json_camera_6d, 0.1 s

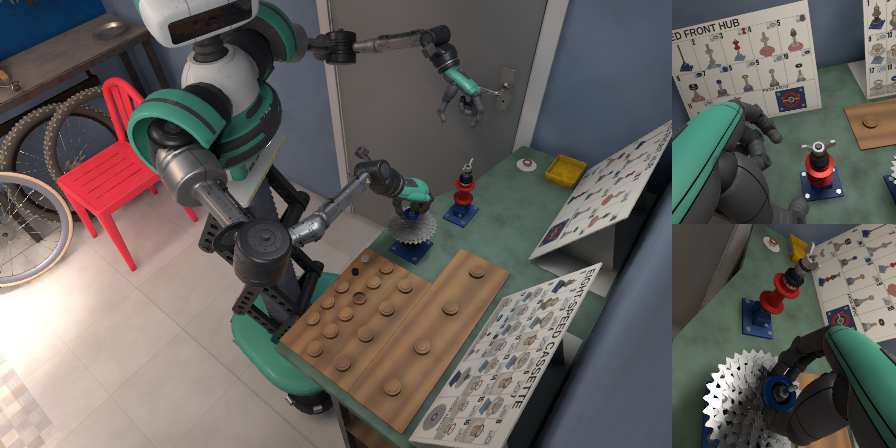R 192 -33 1150, 12 66 75, 92 -36 17, 32, tips 15 23 124, 24 69 125, 7 71 125, -10 43 56, -22 42 51. L 317 -263 1170, -10 90 43, -88 -28 38, 40, tips 15 -9 117, 15 -85 118, 6 -43 75, -9 -40 66, -21 -39 60. Base. Camera 995, -10 -66 -74
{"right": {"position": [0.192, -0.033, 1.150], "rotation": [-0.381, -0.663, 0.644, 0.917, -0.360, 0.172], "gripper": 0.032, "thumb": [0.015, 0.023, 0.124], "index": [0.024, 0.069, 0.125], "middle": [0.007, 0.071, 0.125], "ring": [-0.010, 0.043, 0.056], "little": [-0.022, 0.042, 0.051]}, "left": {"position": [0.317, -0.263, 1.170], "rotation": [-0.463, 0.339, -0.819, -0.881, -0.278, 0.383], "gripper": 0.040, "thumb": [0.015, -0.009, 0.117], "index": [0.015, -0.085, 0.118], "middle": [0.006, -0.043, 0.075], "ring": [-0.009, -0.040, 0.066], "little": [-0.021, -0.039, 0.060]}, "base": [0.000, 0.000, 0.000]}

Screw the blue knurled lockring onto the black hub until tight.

{"right": {"position": [0.195, -0.033, 1.151], "rotation": [0.095, -0.751, 0.654, 0.987, -0.014, -0.160], "gripper": 0.017, "thumb": [0.016, 0.036, 0.121], "index": [0.022, 0.062, 0.123], "middle": [0.006, 0.064, 0.123], "ring": [-0.010, 0.043, 0.056], "little": [-0.022, 0.041, 0.051]}, "left": {"position": [0.317, -0.263, 1.169], "rotation": [-0.463, 0.340, -0.819, -0.881, -0.277, 0.383], "gripper": 0.040, "thumb": [0.016, -0.009, 0.117], "index": [0.015, -0.084, 0.118], "middle": [0.006, -0.043, 0.075], "ring": [-0.009, -0.040, 0.065], "little": [-0.021, -0.039, 0.060]}, "base": [0.000, 0.000, 0.000]}
